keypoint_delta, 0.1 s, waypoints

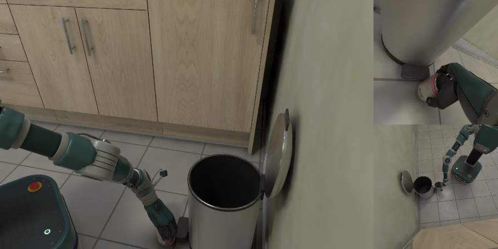R -94 968 673, 0 100 1, 73 0 -68, 59, tips 15 12 125, 21 85 126, 4 86 126, -12 81 122, -27 83 109. Camera 1045, -1 58 81, 100 1 0

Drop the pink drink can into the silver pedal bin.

R502396500511501489491500510t501525496i499484498m500488498r500494499l500498500
